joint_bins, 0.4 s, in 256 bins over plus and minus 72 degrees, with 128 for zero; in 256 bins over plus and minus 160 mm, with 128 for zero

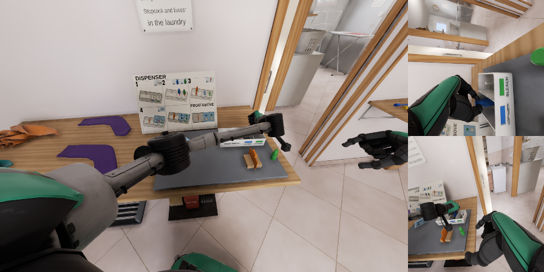R joints 51 81 -49 99 131 -47 3, 495 -268 186, -13 75 -64, 98 18 1, 39, tips 15 9 124, 15 84 125, 6 43 74, -10 40 66, -21 39 59. L joints 68 2 -71 61 3 -79 27, 658 28 72, 26 62 -74, -95 32 -6, 2, tips 14 -35 124, 16 -58 126, 7 -45 64, -11 -42 57, -22 -42 52. Torso joints 286. Base. Head 21 38. Camera 116 31 488, 69 28 -67, 36 -93 -3

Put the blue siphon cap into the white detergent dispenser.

128 127 128 128 128 128 128 104 128 128 128 128 128 128 128 128 128 128 128 128 128 128 128 127 128 127 126 127 130 129 1 128 127 128 128 129 128 127 128 127 128 127 127 128 128 128 128 128 128 128 128 128
